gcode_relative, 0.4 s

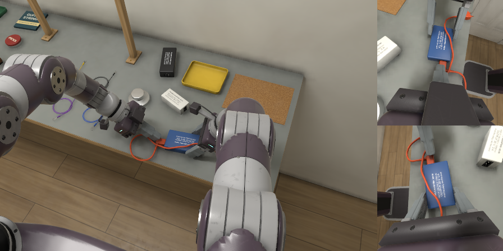R 538 40 25, -7 56 -83, 99 13 0, 64. L 516 160 31, 8 -70 -71, -99 -12 0, 0. Camera 103 -152 845, 50 24 -84, 37 -93 -4

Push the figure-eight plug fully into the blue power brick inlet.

T1 G91 G1 X0.0 Y-2.8 Z-0.1 A0.1 B-0.2 C0.0 S84.2
T2 G91 G1 X-1.9 Y12.7 Z31.8 A0.1 B0.1 C0.0 S40.0
